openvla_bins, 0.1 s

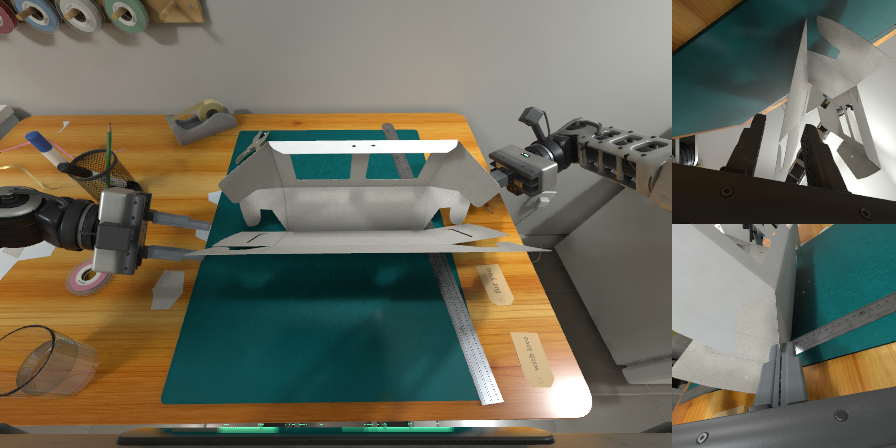R 249 -60 529, -91 42 6, -18 -52 83, 0. L -209 25 437, 91 16 39, 23 -97 -13, 36. Base. Head 0 54. Camera 1215, 0 -58 -81

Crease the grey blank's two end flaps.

128 128 128 128 128 128 1 131 128 130 128 128 128 83 128 128 128 128 128
